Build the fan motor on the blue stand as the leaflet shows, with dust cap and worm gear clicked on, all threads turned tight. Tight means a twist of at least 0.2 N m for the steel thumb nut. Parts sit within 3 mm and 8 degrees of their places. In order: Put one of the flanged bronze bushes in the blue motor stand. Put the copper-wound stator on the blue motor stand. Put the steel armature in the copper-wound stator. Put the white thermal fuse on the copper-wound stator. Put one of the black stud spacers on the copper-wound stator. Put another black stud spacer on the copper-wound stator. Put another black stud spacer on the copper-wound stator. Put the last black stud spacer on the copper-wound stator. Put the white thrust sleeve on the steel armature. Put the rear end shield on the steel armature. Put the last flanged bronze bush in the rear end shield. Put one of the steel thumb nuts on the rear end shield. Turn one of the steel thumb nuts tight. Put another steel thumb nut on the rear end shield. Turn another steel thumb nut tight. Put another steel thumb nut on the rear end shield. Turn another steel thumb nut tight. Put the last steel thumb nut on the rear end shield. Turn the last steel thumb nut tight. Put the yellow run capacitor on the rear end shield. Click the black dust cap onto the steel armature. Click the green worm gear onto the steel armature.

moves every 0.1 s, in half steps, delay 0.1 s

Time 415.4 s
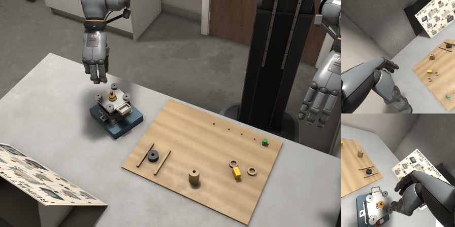C550 R445704464500600500491500400028t517525623i526569624m506569625r487541567e476629568 L585681408500600501556499583096t517513622i529394623m506393625r482393621e646692473

R513500499501460498500
R511502499500460500500
R511506499500462500500
R511508499500462500500
R511510499500462500500
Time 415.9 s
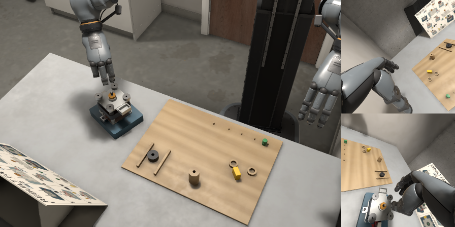C550 R448705464500600500527500404028t517525623i526569624m506569625r487541567e475634565 L585681408500600501556499583096t517513622i529394623m506393625r482393621e646692473

R510512501500462500500e492518475
R512514501500462500500e491514473
R511516499500462500500
R511516499500462500500
R511516499500462500500
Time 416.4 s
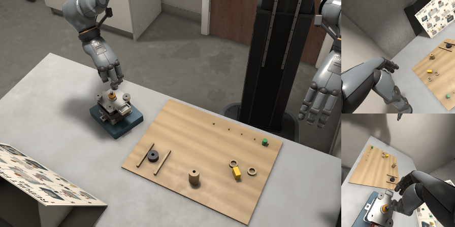C550 R451709464500600500559500419028t517525623i526569624m506569625r487541567e473639558 L585681408500600501556499583096t517513622i529394623m506393625r482393621e646693473

R511516499500462500500
R511516499500462500500
R510518501502462501500
R510518501502462501500
R511516499500462500500
